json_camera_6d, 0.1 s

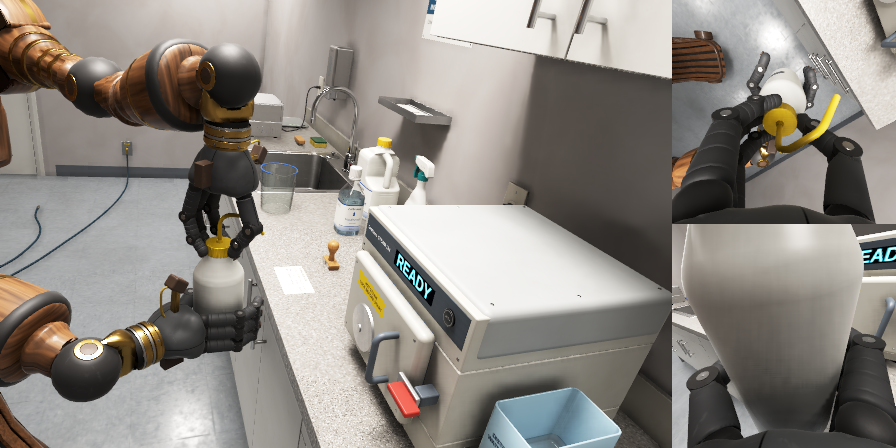R -159 128 744, 63 -21 75, 76 36 -54, 67, tips 0 -46 145, 23 39 147, 0 39 147, -23 39 147. L -163 28 664, -14 90 41, 88 30 -36, 32, tips 0 21 144, 23 -11 146, 0 -29 146, -23 -15 146. Camera 626, 14 -90 -41
{"right": {"position": [-0.159, 0.128, 0.744], "rotation": [0.154, -0.908, -0.390, 0.763, 0.360, -0.537], "gripper": 0.067, "thumb": [0.000, -0.046, 0.145], "index": [0.023, 0.039, 0.147], "middle": [0.000, 0.039, 0.147], "ring": [-0.023, 0.039, 0.147]}, "left": {"position": [-0.163, 0.028, 0.664], "rotation": [0.445, -0.312, 0.839, 0.884, 0.302, -0.357], "gripper": 0.032, "thumb": [0.000, 0.021, 0.144], "index": [0.023, -0.011, 0.146], "middle": [0.000, -0.029, 0.146], "ring": [-0.023, -0.015, 0.146]}}

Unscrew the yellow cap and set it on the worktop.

{"right": {"position": [-0.159, 0.128, 0.744], "rotation": [0.154, -0.908, -0.390, 0.763, 0.360, -0.537], "gripper": 0.059, "thumb": [0.000, -0.042, 0.145], "index": [0.023, 0.034, 0.147], "middle": [0.000, 0.034, 0.147], "ring": [-0.023, 0.034, 0.147]}, "left": {"position": [-0.163, 0.027, 0.664], "rotation": [0.445, -0.313, 0.839, 0.884, 0.302, -0.356], "gripper": 0.017, "thumb": [0.000, -0.008, 0.130], "index": [0.023, -0.002, 0.142], "middle": [0.000, -0.008, 0.140], "ring": [-0.023, 0.002, 0.139]}}
